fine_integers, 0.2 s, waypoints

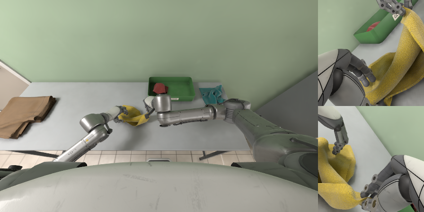R 471 60 898, 0 0 -100, 82 58 0, 0, tips 17 39 135, 27 54 136, 7 57 136, -11 51 132. L 457 251 831, 18 -10 -98, -86 46 -21, 44, tips 14 -21 134, 24 -81 135, 6 -81 135, -12 -81 132. Base. Head 0 57. Camera 124 1 1494, 54 0 -84, 0 -100 0
47053,5978,89805,14458,27871,-15,6,1660,3908,13480,2736,5381,13566,674,5687,13595,-1109,5147,13167,45691,25056,83099,-15510,25951,-2686,4395,1367,-2058,13385,2447,-8089,13528,643,-8057,13489,-1158,-8118,13172,0,0,0,6,9987

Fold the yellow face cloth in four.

47059,5976,89790,14391,27929,-57,0,1958,6298,12583,2142,4082,12985,558,4985,13200,-1110,5146,13169,45726,25071,83111,-15512,25974,-2639,4355,1333,-2077,13376,2443,-8033,13523,640,-8002,13485,-1154,-8096,13168,-11,-18,-2,23,9985
